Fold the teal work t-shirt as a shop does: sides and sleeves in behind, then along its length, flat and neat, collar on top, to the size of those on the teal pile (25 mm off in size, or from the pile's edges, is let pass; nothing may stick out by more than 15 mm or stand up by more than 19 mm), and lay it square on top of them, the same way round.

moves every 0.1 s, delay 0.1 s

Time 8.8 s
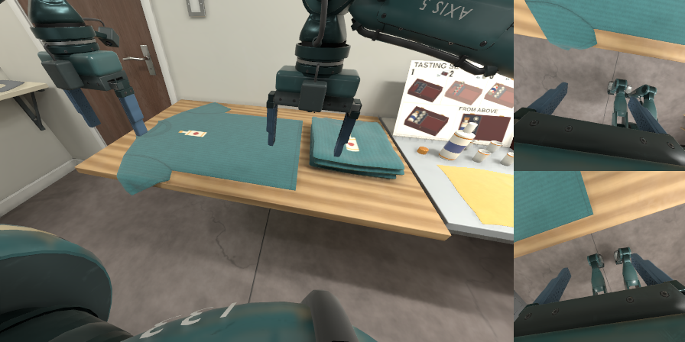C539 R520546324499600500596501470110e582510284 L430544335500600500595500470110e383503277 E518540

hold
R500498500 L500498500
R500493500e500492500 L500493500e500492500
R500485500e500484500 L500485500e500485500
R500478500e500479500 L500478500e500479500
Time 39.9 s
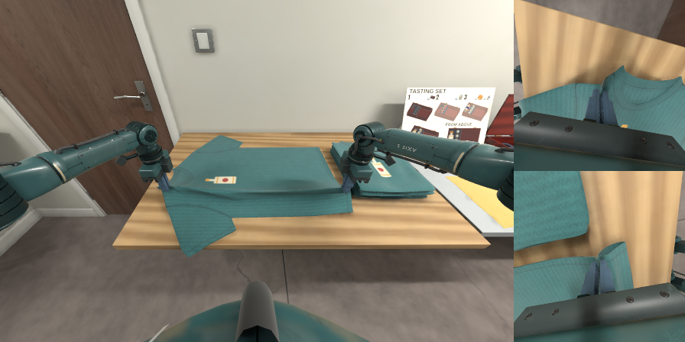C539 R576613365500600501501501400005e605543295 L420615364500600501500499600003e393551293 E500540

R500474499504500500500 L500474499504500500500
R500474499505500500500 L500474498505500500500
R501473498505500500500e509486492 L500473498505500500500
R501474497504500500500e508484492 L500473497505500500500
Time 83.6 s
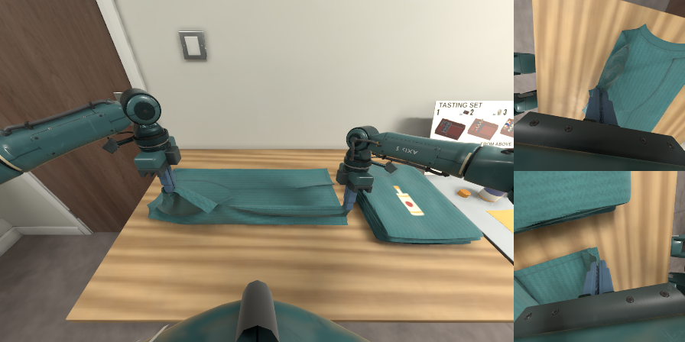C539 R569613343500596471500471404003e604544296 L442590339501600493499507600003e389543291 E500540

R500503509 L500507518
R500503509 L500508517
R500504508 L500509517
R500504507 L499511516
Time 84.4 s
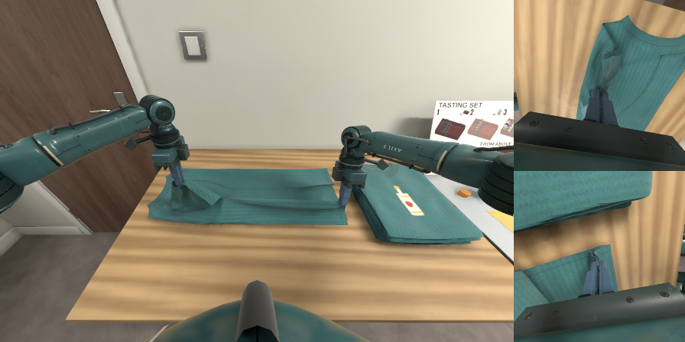C539 R569616350500596471500471404003e599547299 L441599353500600493499507600003e397547297 E500540

R500506506 L500516514
R500506505 L499516514
R500505505 L500516514
R500505506 L500515514
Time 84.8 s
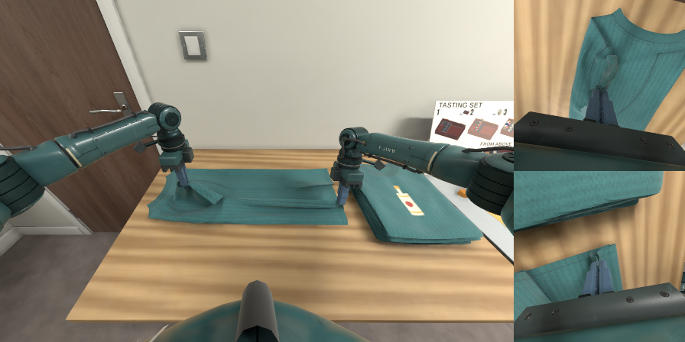C539 R569619352500596471500471404003e596548301 L441605358500600493499507600003e400549299 E500540

R500505506 L500514515
R500505506 L500514515
R500505506 L500514514501500500500
R500505506 L500514514502500500500e512502506
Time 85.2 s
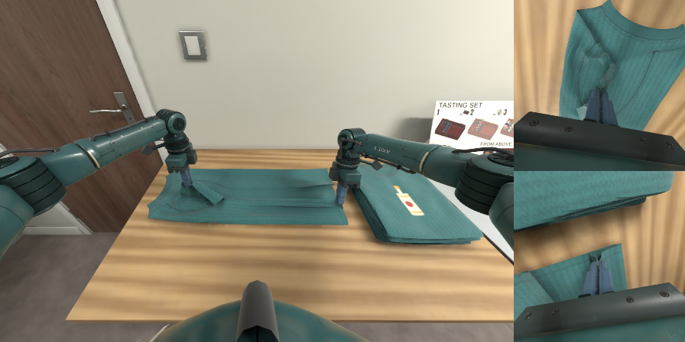C539 R569621355500596471500471404003e592550303 L441612365500600493499507600003e407552303 E500540

R500504506 L500514514
R500504506 L500514515
R500505506 L500515515501500500500
R500505506 L500514515502500500500
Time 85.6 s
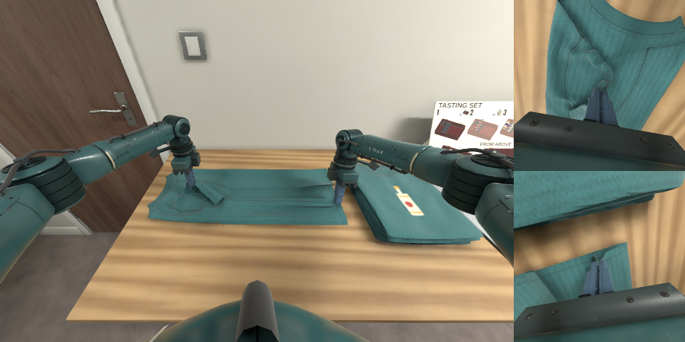C539 R569623357500596471500471404003e590551304 L441618370500600494500506600003e412553305 E500540

R500504506 L501513515502500500500
R500504506 L501512516503500500500
R500504507 L500511517504500500500
R500503506 L499508514504500500500
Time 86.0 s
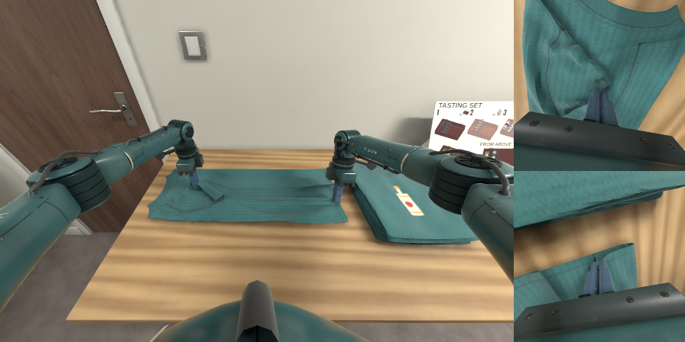C539 R569625360500596471500471404003e584553306 L441624378500600498500502600003e423556308 E500540

R499502504 L500505510504500500500
R500501502 L500503506
hold
hold
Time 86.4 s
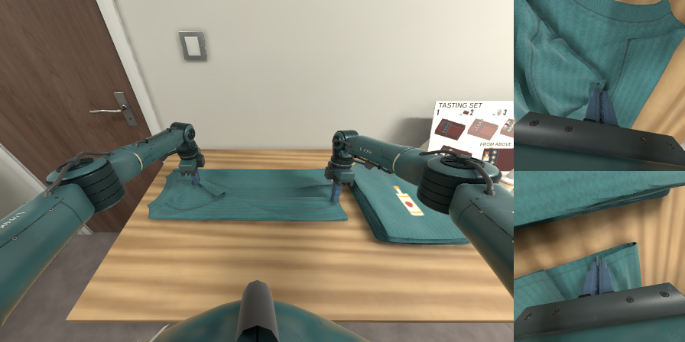C539 R569626362500596471500471404003e582554306 L441626381500600502500498600003e426557308 E500540

hold
hold
hold
hold
R500501503502500500510 L500499503503500500510
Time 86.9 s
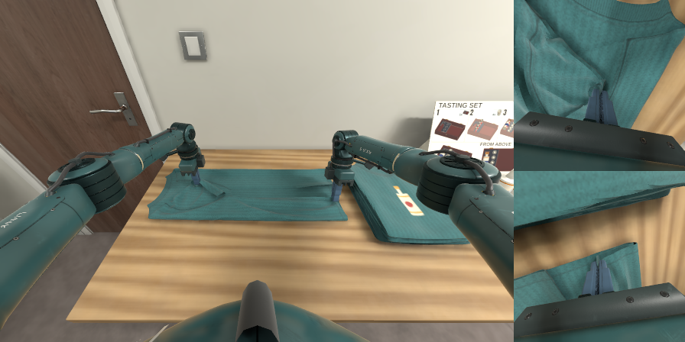C539 R569626362500596471500471404003e582554306 L441626381500600502500498600003e426557308 E500540

R500501505505500500517 L500498507505500500525
R500500506506500500500 L500498508506500500500
R500500506506500500517 L501498508506500500526
R500500506506500500500 L500499507506500500500
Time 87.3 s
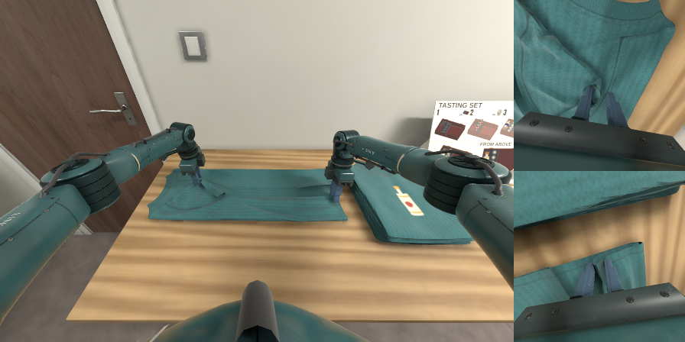C539 R569626364500598478500478402028e585553305 L441625385500600510500490600033e423557308 E500540

R499500505506500500512 L500499508506500500522
R500500505506500500500 L499499508506500500500
R500501506506500500511 L500498508506500500519
R500501506506500500500 L500498507506500500500
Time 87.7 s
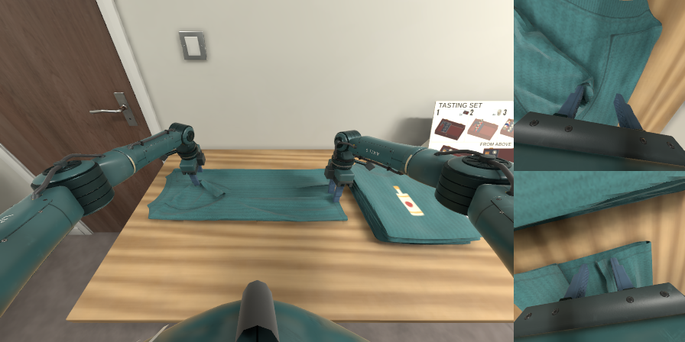C539 R569626367500599487500487401049e589552304 L441625388500598519500481598064e420557307 E500540

R500501505506500501500 L500499507506500500500
R500500503504500501500 L500499504504500500500
hold
L500500501
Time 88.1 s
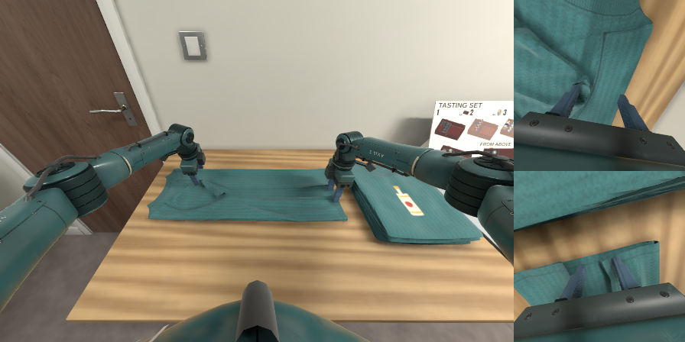C539 R569626368499600493500493400050e591551303 L441624390500597524500476597069e418557306 E500540

hold
L500500500
hold
hold
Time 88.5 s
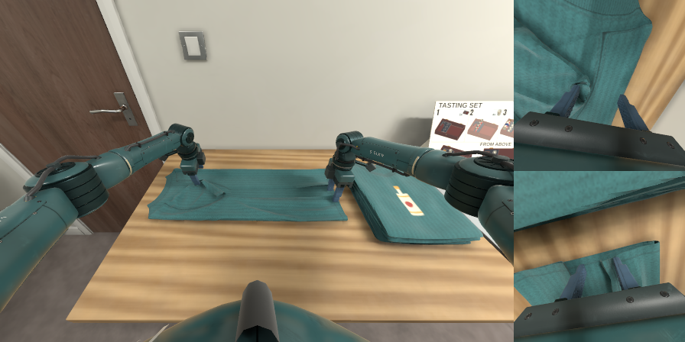C539 R569626368499600493500493400050e591551303 L441624390500597524500476597069e418557306 E500540

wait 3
R500500502501500500500 L500500503501500500500
R500500505503500500500 L501500507503500500500
R500500509505500499500 L501499512505500500500
R500500511506500499500 L501499515507500500500
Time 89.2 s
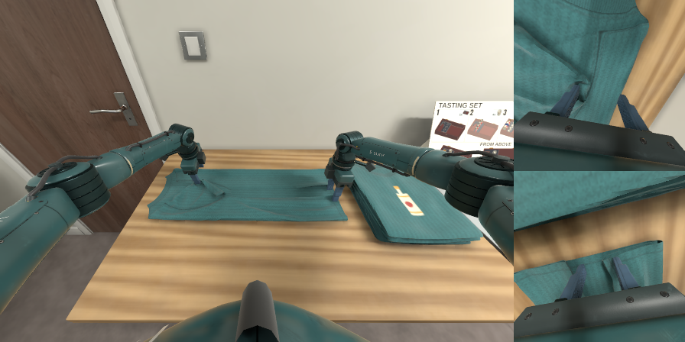C539 R569626369500600496500496400050e592551303 L441624392500596527500473596069e419557306 E500540

R500500515506499500500 L502499518508500500500
R500500517506500500500 L503499520509500501500
R500500517505500500500 L503498519510500501500
R500499514505500500500 L503497515509499500500e501498500
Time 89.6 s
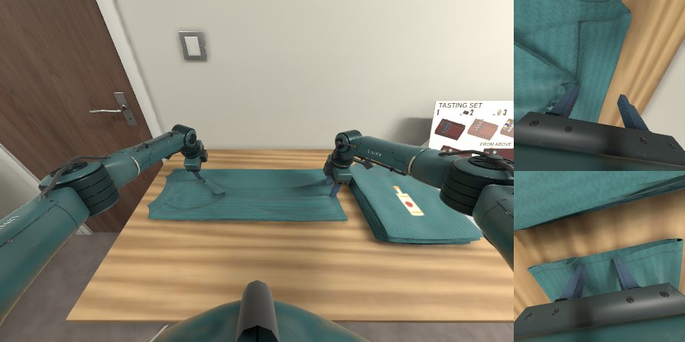C539 R569626377500600505500505400050e589552304 L442624400500592540500460592069e423558307 E500540

R500496508 L503495508506500500500
R500493503502500500500 L504491502503500500500
R500489501 L504488498
R500487500 L505485497
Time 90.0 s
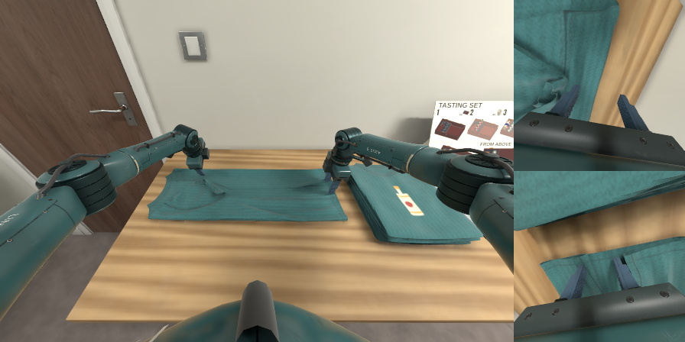C539 R569624379500600508500508400050e589551304 L444621402500589545500455589069e422557307 E500540

R501487499 L506487495499500500500
R500489498 L507491494498500500500
R500491497499500500500 L507494493497500500500
R500492496 L507495491496500500500
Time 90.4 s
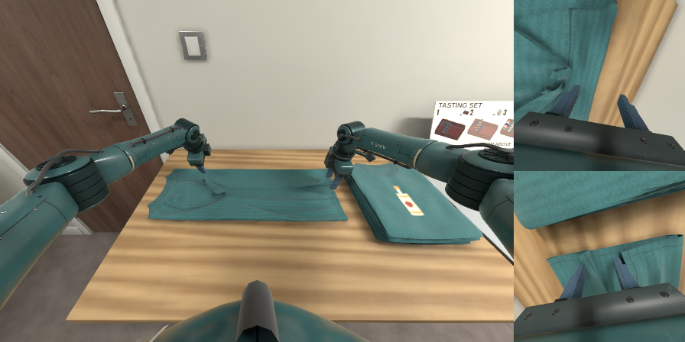C539 R569619378500600509500509400050e591549304 L446616400500590544500456590069e419555307 E500540

R500492495499500500500 L507496489495500500500
R500493493499500500500 L507496488496500500500
R500494492 L508496487496500500500
R501494490499500500500 L508497485496500500500
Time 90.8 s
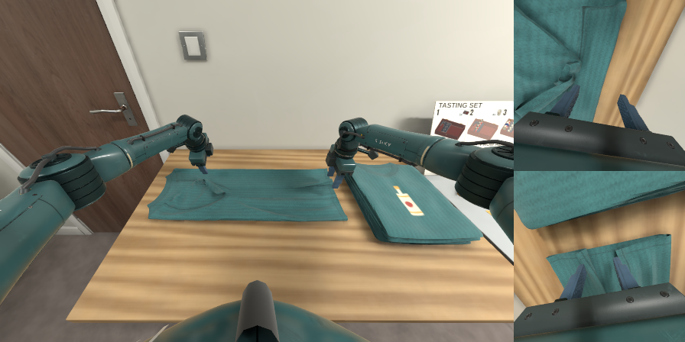C539 R569616375500600507500507400050e594546302 L450614395499593537500463593069e418553307 E500540

R500494489 L509498484496500500500
R500495489499500500500 L508499484496500500500
R500497491499500500500 L507500486496500500500
R500499493 L505500490
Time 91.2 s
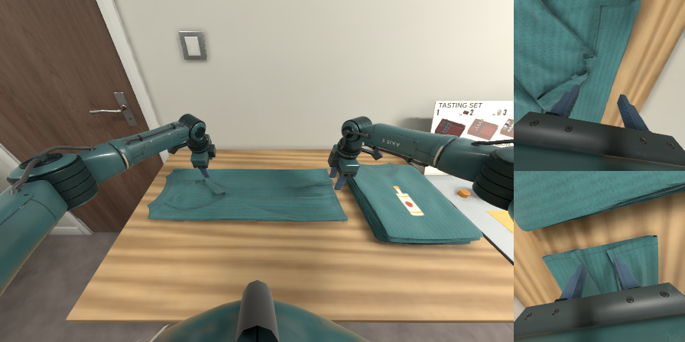C539 R569613371500600506500506400050e598545300 L453613388500595532500468595069e416553306 E500540

R500500496499500500500 L503500495
R500500499 L501501498499500500500
L500501500
hold
